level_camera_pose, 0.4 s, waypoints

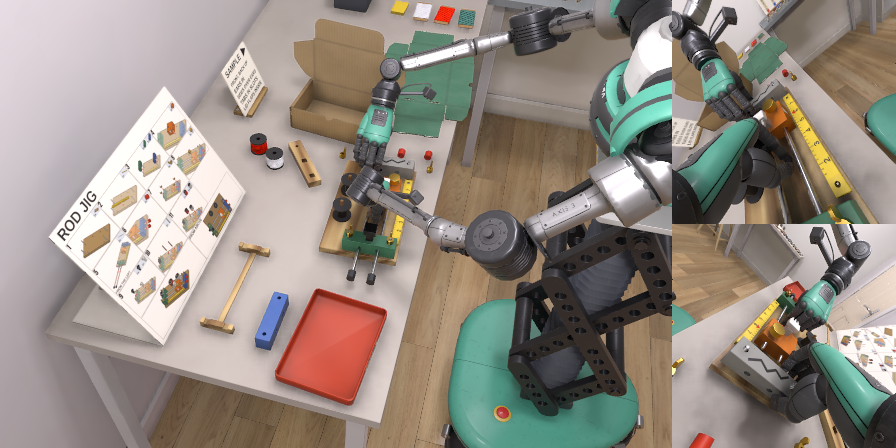R 108 1111 1194, -11 99 -7, -22 -10 -97, 26, tips 16 27 124, 21 67 125, 4 68 124, -13 66 122, -28 67 110. L 105 1123 1026, 0 100 0, -23 0 -97, 0, tips 15 -39 124, 17 -50 125, 7 -44 68, -10 -41 61, -22 -40 55. Base. Camera 1157, 1 75 67, 100 -1 0
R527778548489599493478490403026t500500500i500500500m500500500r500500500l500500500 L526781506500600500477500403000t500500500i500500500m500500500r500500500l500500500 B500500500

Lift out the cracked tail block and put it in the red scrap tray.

R527775548489599492478490403011t503529490i500486496m500493498r501497499 L526783506500600500477500403000t500495499i500504498
